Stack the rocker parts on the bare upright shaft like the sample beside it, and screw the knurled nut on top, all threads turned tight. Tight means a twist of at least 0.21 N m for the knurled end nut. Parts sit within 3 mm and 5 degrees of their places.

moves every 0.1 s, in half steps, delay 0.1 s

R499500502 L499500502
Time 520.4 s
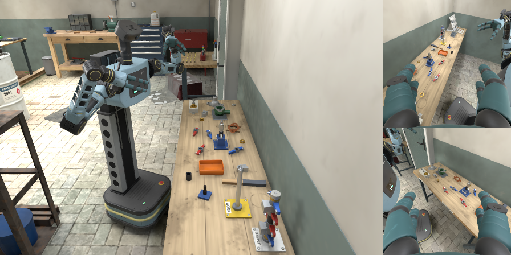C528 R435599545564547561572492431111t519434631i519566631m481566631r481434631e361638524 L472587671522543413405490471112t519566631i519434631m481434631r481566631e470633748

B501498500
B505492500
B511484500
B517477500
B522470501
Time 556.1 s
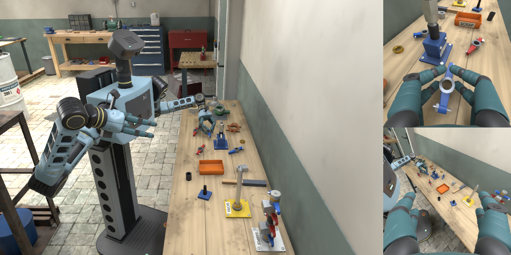C528 R456599442563547562573492432111t519434631i519566631m481566631r481434631e382638419 L523686595519558421403501477004t519512627i519491627m481479631r481520631e438668632

L460430368497550497500
L466436362496548499500e578494520
L468438359497546500500
L475438357497540500500
L481440357499534502500
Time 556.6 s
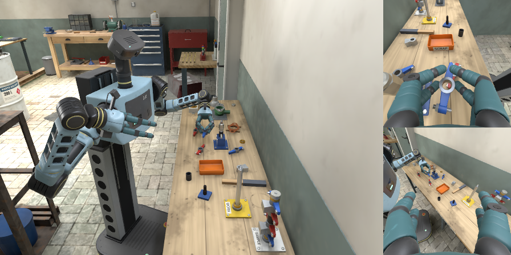C528 R456599441563547562573492432111t519434631i519566631m481566631r481434631e382638419 L515672567492558419401502511004t519512627i519491627m481479631r481520631e454667636

L488440355499528502500
L493440354499522502500e640488460
L502442354497516503500e636492435
L509442355e628496410
L515442354499504502500e617496392
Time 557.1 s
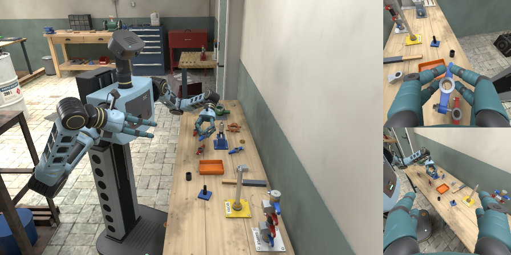C528 R456599441563547561572492432111t519434631i519566631m481566631r481434631e382637419 L514660536476557422404500529004t519512627i519491627m481479631r481520631e483664627

L520444354500498503500
L526444353502494501500
L532446353500488500500
L536448354500484500500
L540450355498480499500
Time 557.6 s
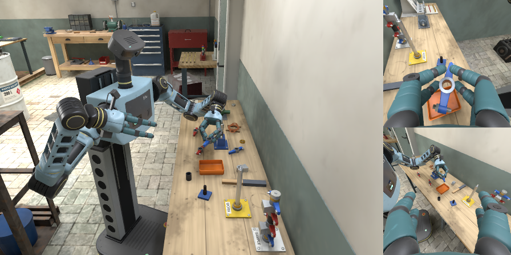C528 R456599441563547561572492432111t519434631i519566631m481566631r481434631e382638419 L518651508476558422404497528004t519512627i519491627m481479631r481520631e500662606

L546452358498476499500
L550456359498472499500
L556458361500468497500
L561462362500466497500
L564464368501464496500
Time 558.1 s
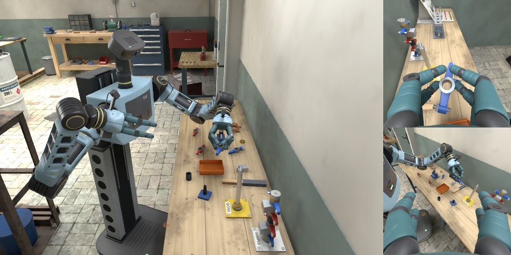C528 R456599441563547561572492432111t519434631i519566631m481566631r481434631e382638419 L530641475490558419401497510004t519512627i519491627m481479631r481520631e510651575

L562468376500464494500
L555474397500468494500
L544480419500472494500
L527486450
hold
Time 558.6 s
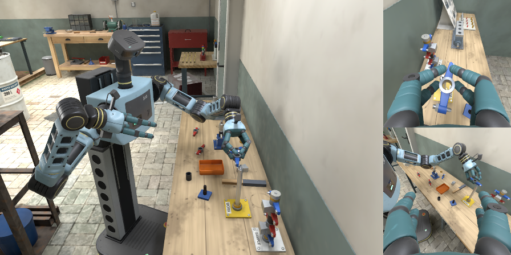C528 R456599441563547562573492432111t519434631i519566631m481566631r481434631e382638419 L543636452509559420401499488004t519512627i519491627m481479631r481520631e509638558

hold
hold
hold
hold
hold
hold
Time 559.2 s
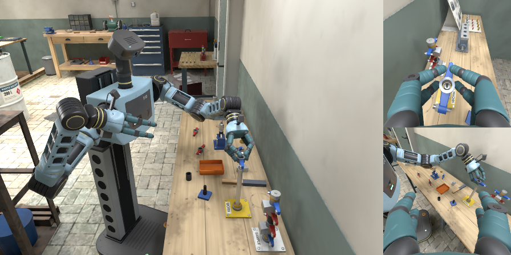C528 R456599441563547562573492432111t519434631i519566631m481566631r481434631e382638419 L544636450512559420401500486004t519512627i519491627m481479631r481520631e509638557

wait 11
L498516496500496500500
L499534489500494500500
L499544489
L500546494
L499552502
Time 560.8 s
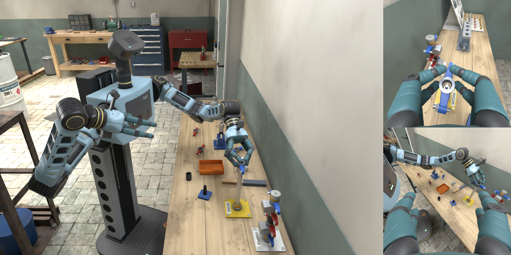C528 R456599441563547562573492432111t519434631i519566631m481566631r481434631e382638419 L544642448514559420401500483004t519512627i519491627m481479631r481520631e507640556

L499564504
L499584504
L499602504r500486495
L497616503
L497620503
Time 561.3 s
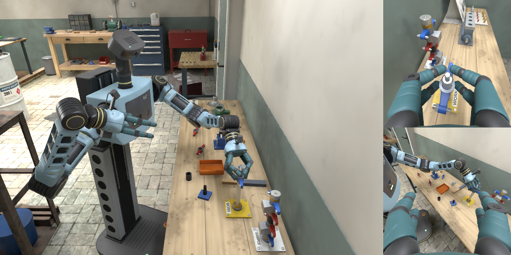C528 R456599441563547562573492432111t519434631i519566631m481566631r481434631e382638419 L544661448514559420401500483004t519512627i519491627m481479631r481520631e504649559

L497620503
L499614504e480530504
L498598506
L498576506t500501501m500514495
L497546503t500505502i500495501m500509497r500491497
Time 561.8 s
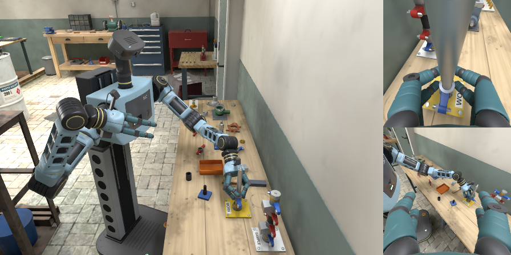C528 R456599441563547562573492432111t519434631i519566631m481566631r481434631e382638419 L544683448514559420401500483004t519512627i519491627m481479631r481520631e500656560

L497522503t500512503i500486503m500499499r500502499
Lt500516503i500480504m500492500r500509500
Lt500514502m500491501r500510501
L500496503i500489502m500491501r500509501
L499494504m500496501r500504501
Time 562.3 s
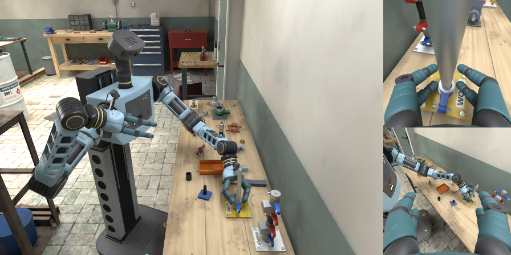C528 R455599441563547562573492432111t519434631i519566631m481566631r481434631e382638419 L544686448514559420401500483040t519529631i519473631m481471631r481529631e499657559

L497480513m500499500r500501500
L495468527
L492466549
L489472565
L488480566
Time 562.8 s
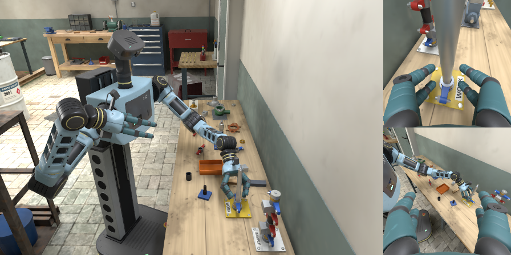C528 R456599441563547562573492432111t519434631i519566631m481566631r481434631e382638419 L543681455514559420402500483043t519530631i519471631m481470631r481530631e500659566

L490486557
L493490539
hold
hold
hold
